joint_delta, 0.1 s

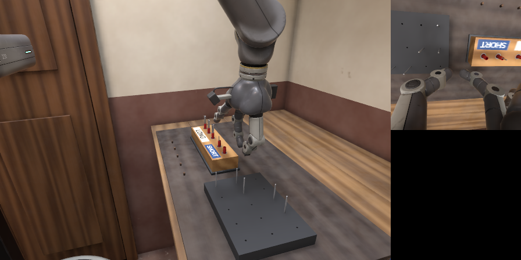R joints 25 58 16 87 -22 45 -108, 655 -107 127, 0 12 -99, 2 99 12, 13, tips 0 -19 176, 30 124 157, 0 17 178, -30 122 159. Torso joints 924. Camera 399 -584 397, 24 89 -40, 96 -27 -3

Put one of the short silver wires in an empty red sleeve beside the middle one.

R541524500453487533446501t500501500i500499501m500500500r500503497
